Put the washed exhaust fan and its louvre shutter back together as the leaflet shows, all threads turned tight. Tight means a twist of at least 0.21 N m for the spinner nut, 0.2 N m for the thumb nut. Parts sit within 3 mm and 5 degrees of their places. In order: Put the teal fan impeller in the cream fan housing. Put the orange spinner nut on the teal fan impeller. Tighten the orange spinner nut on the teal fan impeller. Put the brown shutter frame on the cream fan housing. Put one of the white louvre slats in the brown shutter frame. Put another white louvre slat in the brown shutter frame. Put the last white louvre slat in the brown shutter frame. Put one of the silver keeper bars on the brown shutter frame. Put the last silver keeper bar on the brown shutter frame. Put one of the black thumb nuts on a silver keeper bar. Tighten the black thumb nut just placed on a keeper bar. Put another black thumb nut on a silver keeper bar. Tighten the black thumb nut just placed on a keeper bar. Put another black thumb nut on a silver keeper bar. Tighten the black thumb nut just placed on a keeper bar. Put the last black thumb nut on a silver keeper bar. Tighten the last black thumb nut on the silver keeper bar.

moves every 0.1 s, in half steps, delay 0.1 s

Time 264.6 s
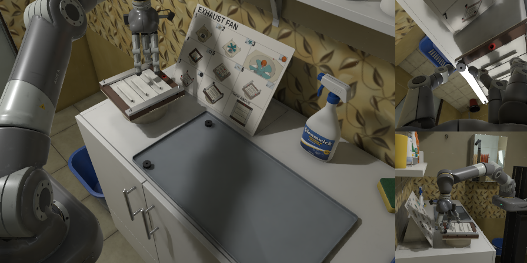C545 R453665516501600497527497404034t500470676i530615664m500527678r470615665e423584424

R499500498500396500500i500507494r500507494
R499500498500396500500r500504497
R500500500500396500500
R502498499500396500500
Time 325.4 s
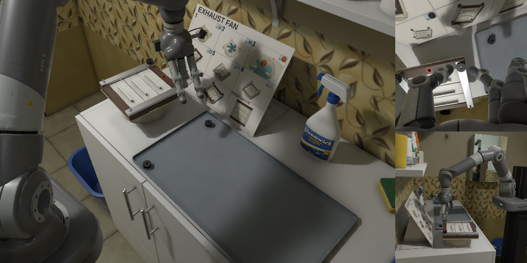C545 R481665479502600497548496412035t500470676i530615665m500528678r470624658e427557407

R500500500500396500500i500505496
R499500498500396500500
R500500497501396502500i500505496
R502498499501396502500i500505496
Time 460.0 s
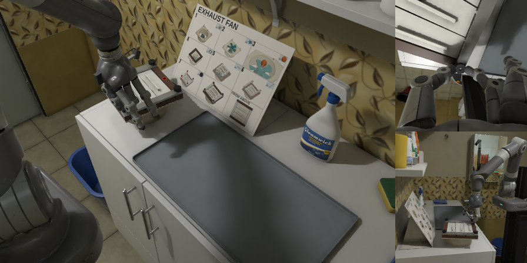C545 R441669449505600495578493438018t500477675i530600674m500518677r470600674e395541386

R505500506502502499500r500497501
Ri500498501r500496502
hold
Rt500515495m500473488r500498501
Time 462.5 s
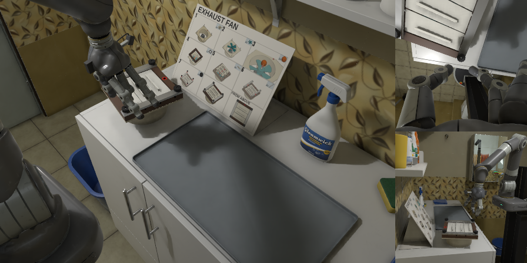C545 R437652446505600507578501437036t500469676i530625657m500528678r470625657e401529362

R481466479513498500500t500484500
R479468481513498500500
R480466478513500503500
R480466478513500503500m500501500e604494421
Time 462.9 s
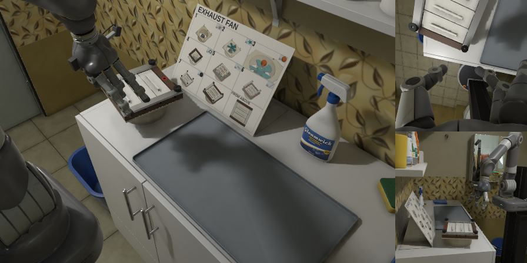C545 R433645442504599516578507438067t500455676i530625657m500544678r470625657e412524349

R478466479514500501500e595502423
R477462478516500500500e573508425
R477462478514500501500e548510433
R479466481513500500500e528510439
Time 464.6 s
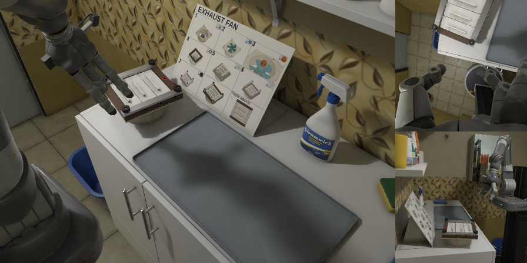C545 R425632435503594534578519440069t500453676i530625657m500545678r470625657e436526322

done
